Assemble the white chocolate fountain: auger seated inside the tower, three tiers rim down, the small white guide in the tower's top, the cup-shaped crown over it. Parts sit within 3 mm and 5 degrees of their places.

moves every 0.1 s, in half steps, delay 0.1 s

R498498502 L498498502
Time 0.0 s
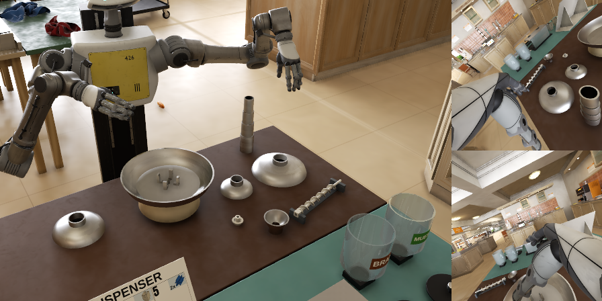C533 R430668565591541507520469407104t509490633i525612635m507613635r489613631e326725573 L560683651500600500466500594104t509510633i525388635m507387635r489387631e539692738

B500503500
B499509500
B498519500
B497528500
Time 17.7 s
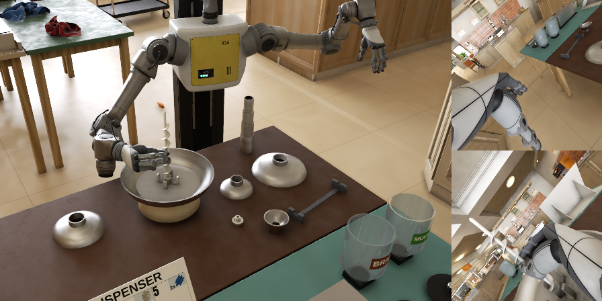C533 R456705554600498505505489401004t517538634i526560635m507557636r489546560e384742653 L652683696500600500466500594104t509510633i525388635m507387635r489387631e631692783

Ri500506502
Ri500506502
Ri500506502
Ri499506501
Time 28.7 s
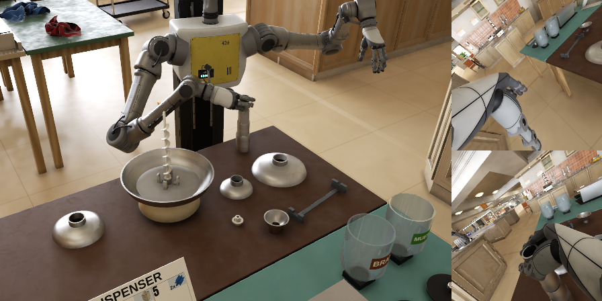C533 R527703648580540544550493414014t516535634i526566636m507564635r489545565e406738633 L652683696500600500466500594104t509510633i525388635m507387635r489387631e631692783

Rt499493500i500509500m500508500r500499502
Rt498491500i499512499m500511500r500499504
R494498496t498489500i499511499m500512500r500500504
R489500491502500500500t498489500i500509500m500511501r500500503
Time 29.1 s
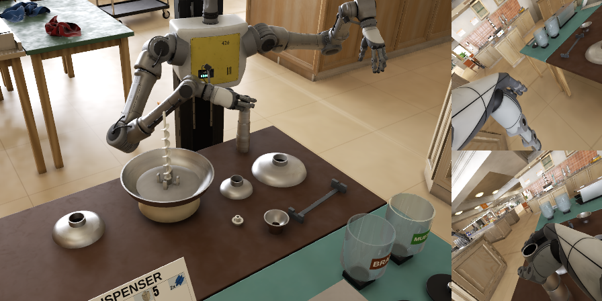C533 R527703648580540544551493414032t515527634i525577635m507574635r489544567e406738633 L652683696500600500466500594104t509510633i525388635m507387635r489387631e631692783

R479504483504500500500t498489500i500508500m500511500r501499504
R464510478504500498500t498489500i500509500m500511500
R450516471506500498500t498489500i500510500m500511500r500499501
R444520466508500497500t498489500i500510500m500511500
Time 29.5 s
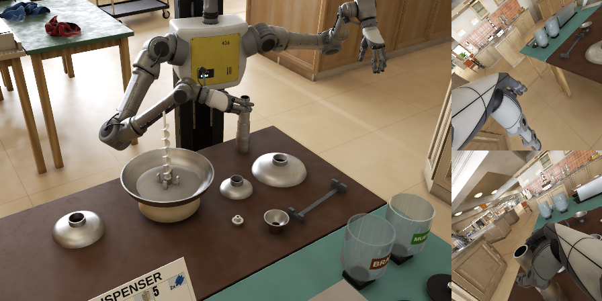C533 R522705643581539545550495414059t512513634i525588635m507588635r490543572e398736635 L652683696500600500466500594104t509510633i525388635m507387635r489387631e631692783

R446518466508500497500t498489499i500510500m500511500e425484541
R452516469508500497500i500507500
R464512478t500497500i500504500
R475508488504500500500
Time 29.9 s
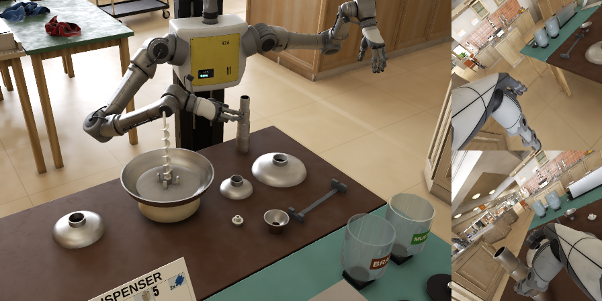C533 R511709636581535547550499414083t510501633i525600635m507600635r489543571e382732643 L652683696500600500466500594104t509510633i525388635m507387635r489387631e631692783

R485506493
R492502499
hold
hold
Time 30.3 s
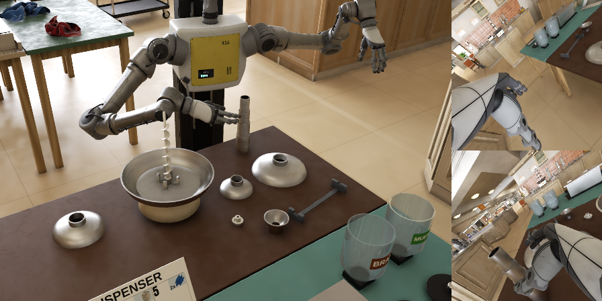C533 R509710635581535547550500414083t510501634i525600635m507600635r489543571e378730645 L652683696500600500466500594104t509510633i525388635m507387635r489387631e631692783

hold
Ri500501500
Rt500497500i500504500m500502500r500499505
Rt499493500i500508500m500506500r499502528
Rt499491499i499509500m500510500r499523552
Rt499492499i499504500m499510500r499560552
Ri499503499r501561530
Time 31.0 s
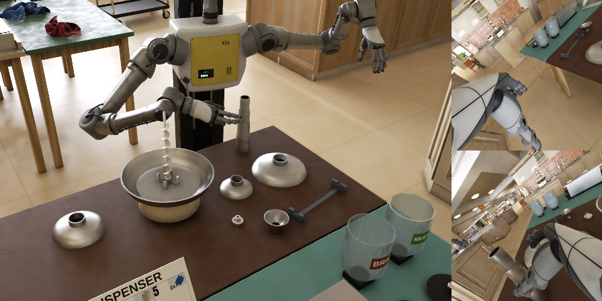C533 R509710635581535547550500414097t509495634i525609636m507606635r488545602e378730646 L652683696500600500466500594104t509510633i525388635m507387635r489387631e631692783

Rr501540507
Rr501517498
Rr500510499
R504502504t501505501i500494501m500496500r500498499
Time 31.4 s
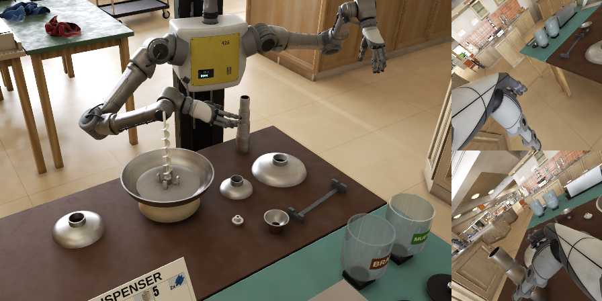C533 R509710635581535547550500414104t509490633i524612635m506613635r489607632e378730646 L652683696500600500466500594104t509510633i525388635m507387635r489387631e631692783

R519508513t501509501i500490501m500493500r500491500
R529512520t502511500i500488500m500490500r500489500
R536514522t502510500i500489500m500490500r500490500
R536514522t502510500i500490500m500489500r500490500
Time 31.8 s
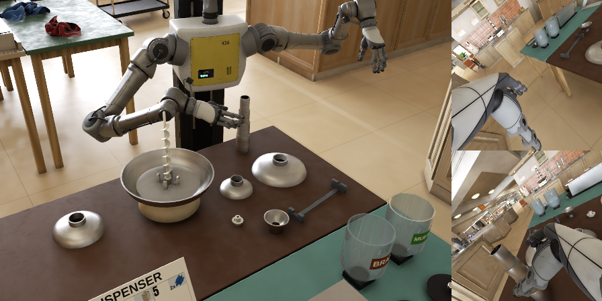C533 R513711637581534548550500414089t510499634i524601636m506606635r489602631e382733645 L652683696500600500466500594104t509510633i525388635m507387635r489387631e631692783

R536512522t502510500i500490500m500489500r500490500
R529512520t502510500i500490500m500489500r500490500
R521510515498502498500t502510500i501489500m500489500r500489500
R513506509t502510500i501489500m501489500r500489500
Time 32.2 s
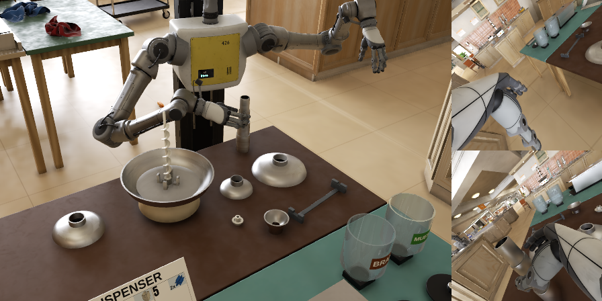C533 R521715642581534548550500414062t512511634i524588635m506592635r489589631e391740644 L652683696500600500466500594104t509510633i525388635m507387635r489387631e631692783

R504500506500500500500t502510500i500489500m501489500r500489500
Rt501509500i500489500m500490500r500489500
Rt499497500i500495500m500490500r500495500
Rt500506499i499497499m500500499r500499500
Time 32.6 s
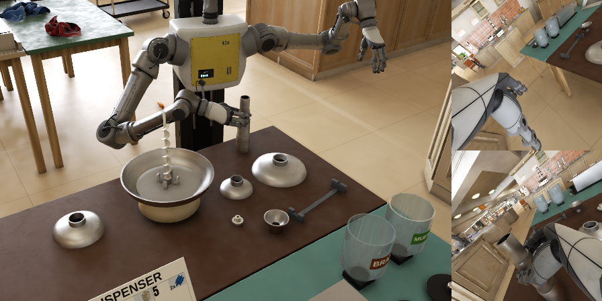C533 R523715643581534547550500413040t514520634i525576636m507578635r489575632e393741645 L652683696500600500466500594104t509510633i525388635m507387635r489387631e631692783

Rt502522495i498491497m500499498r500497499
Rt504536489i498485495m499496497r500495499
Rt503536489i498481494m499492497r500493498
R498496500t503536488i498478493m500489497
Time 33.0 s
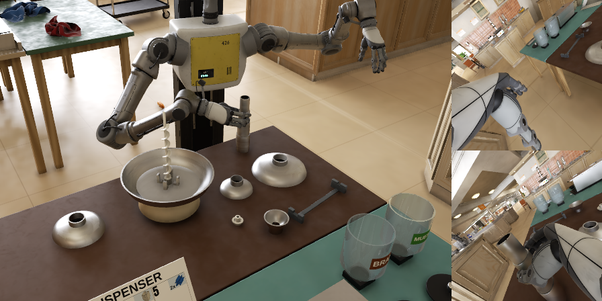C533 R523715643581534547550500413038t514522634i524576635m507577635r489575632e393741644 L652683696500600500466500594104t509510633i525388635m507387635r489387631e631692783

R498490500t503536489
R496476500t503536489i499479494m500490498
R496460502t503536488
R496448502t503537488
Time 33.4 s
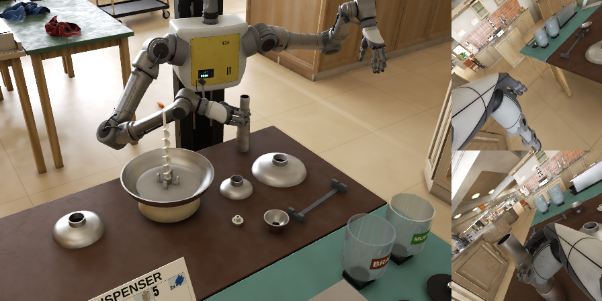C533 R523713643581534547550500413037t514522634i524575635m507576635r489574631e394741643 L652683696500600500466500594104t509510633i525388635m507387635r489387631e631692783

R498444502t503537488
R498452500t503537488
R498470500t503537488
R498484500t503537488
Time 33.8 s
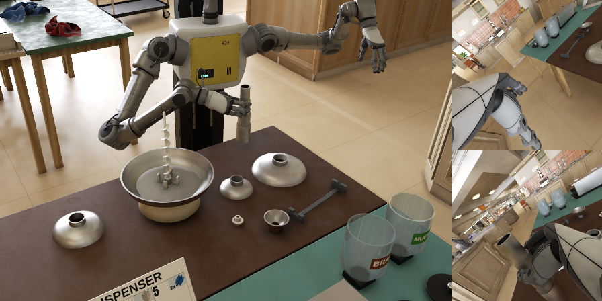C533 R523703643581534547550500413037t514522634i525574635m507576635r489574631e398737636 L652683696500600500466500594104t509510633i525388635m507387635r489387631e631692783

Rt503537488
Rt503537488
R496498502t503537488
Rt503537488m500491497
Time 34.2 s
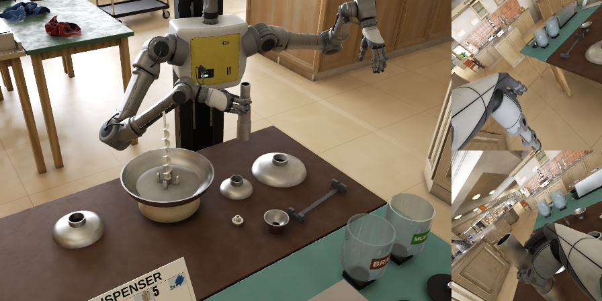C533 R523702643581534547550500413037t514522634i525574635m507576635r489574631e399736635 L652683696500600500466500594104t509510633i525388635m507387635r489387631e631692783

Rt503537488
Rt503537488
R494494496t503537488
R491488493t503537488
R485478483t503537488
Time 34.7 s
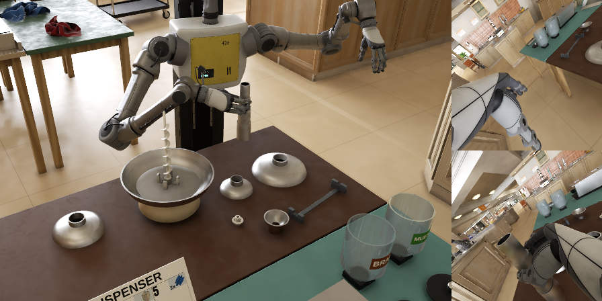C533 R522701642581534547550500413037t514522634i525574635m507576635r489574631e398736635 L652683696500600500466500594104t509510633i525388635m507387635r489387631e631692783

R476468474500502500500t503537488
R469452462500506500500t503537488e483470481
R465440454500508498500t503537488
R463430450500512500500t503537488
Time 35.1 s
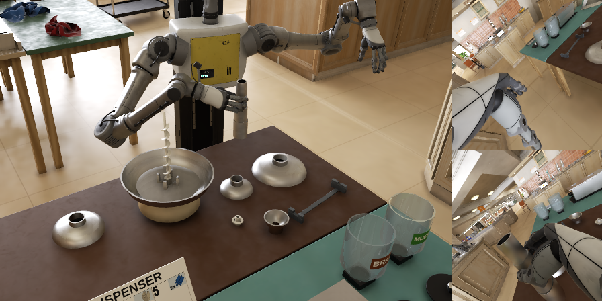C533 R518695636582534545548500412037t514522634i525574635m507576635r489574631e395730632 L652683696500600500466500594104t509510633i525388635m507387635r489387631e631692783

R458422447500516500500t503537488
R458420445500518500500t503537488
R458420445500518500500t503537488
R458418445500516500500t503537488
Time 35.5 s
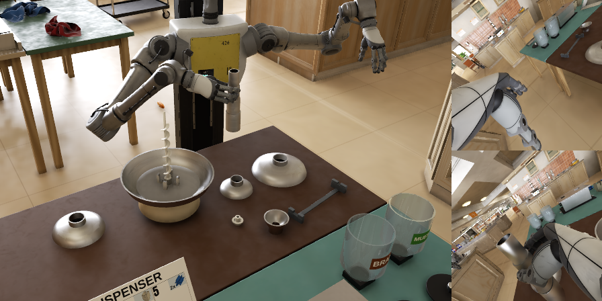C533 R510679624587535536538501408037t514522634i525574635m507576635r489574631e390718625 L652683696500600500466500594104t509510633i525388635m507387635r489387631e631692783

R458418445500516498500t503537488
R458418443500518498500t503537488
R456418443498518500500t503537488e491444483
R454420443498518500500t503537488e489446487
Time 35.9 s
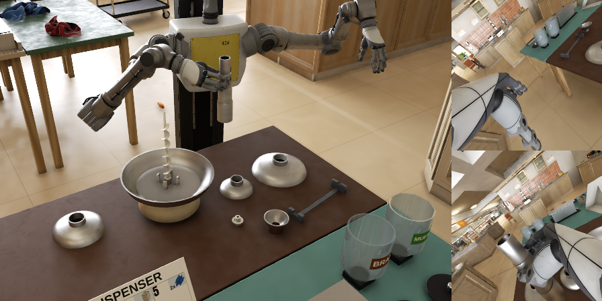C533 R502662611591534525526501404037t514522634i525574635m507576635r489574631e386704621 L652683696500600500466500594104t509510633i525388635m507387635r489387631e631692783

R454422441500518500500t503537488
R452424439500518500500t503537488
R450428439500518500500t503537488
R448430437500518500500t503537488
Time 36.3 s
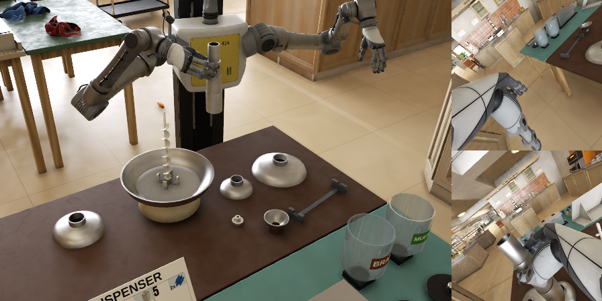C533 R492645597593535513514501401037t514522634i525574635m507576635r489574631e383691619 L652683696500600500466500594104t509510633i525388635m507387635r489387631e631692783

R448434437500518500500t503537488
R444436438498518498500t503537488
R441440436498518500500t502537488
R439446432500518500500t502537488e494470500
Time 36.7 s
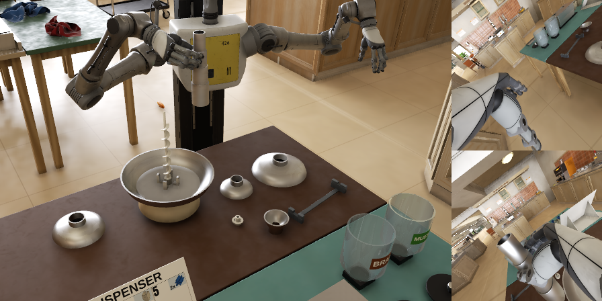C533 R481631582594535501501501400037t514522634i525574635m507576635r489574631e380681619 L652683696500600500466500594104t509510633i525388635m507387635r489387631e631692783

R437452432500518500500t502537488e496476500
R437462434500518500500t502537488e494480502
R439468436498516500500t502537488
R446482444498512500500t502537488
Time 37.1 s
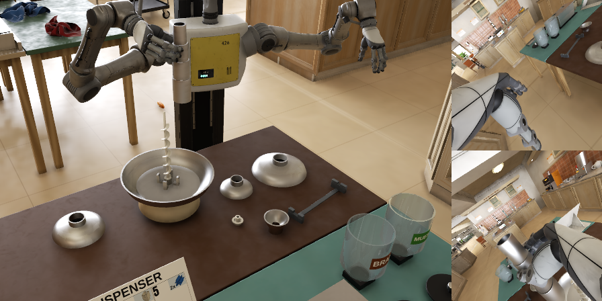C533 R467621566593535490488501401037t514522634i525574635m507576635r489574631e379674619 L652683696500600500466500594104t509510633i525388635m507387635r489387631e631692783

R455494455t502537488
R468504470500504498500t502537488r500495499
R479508483t502537488
R490508495t502537488
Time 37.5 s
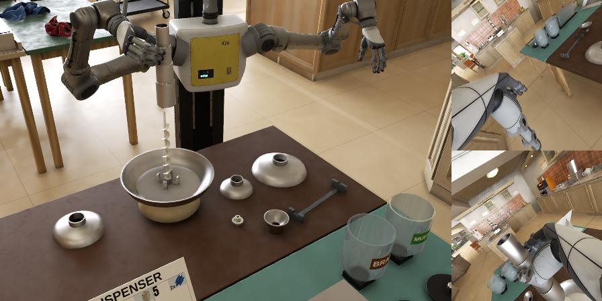C533 R458619555592535485483501401037t514522634i525574635m507576635r489574631e377673620 L652683696500600500466500594104t509510633i525388635m507387635r489387631e631692783

Rt502537488
R500498504t502537488r500494498
Rt502537488
Rt502537488
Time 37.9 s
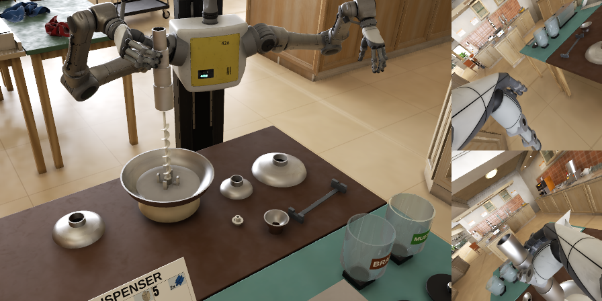C533 R456621554592535484483501402037t514522634i525574635m507576635r489574631e377674621 L652683696500600500466500594104t509510633i525388635m507387635r489387631e631692783

Rt502537488r500495499
R498498502t502537488
R498504502500500502500t502537488
R500514502t502537488
R500526502500500502500t502537488
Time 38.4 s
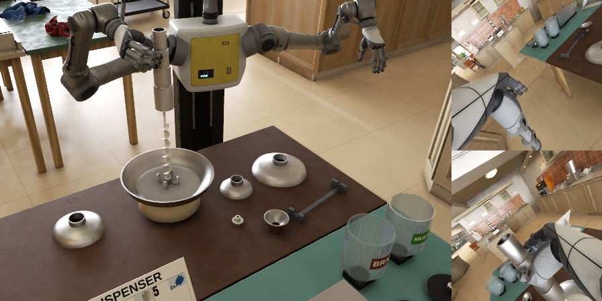C533 R457622554592536484483501402037t514522634i525574635m507576635r489574631e376675621 L652683696500600500466500594104t509510633i525388635m507387635r489387631e631692783

R498538502t502537488
R496546504t502537488e495540508
R498550504t502537488e497544508
R498554502t502537488e493542513
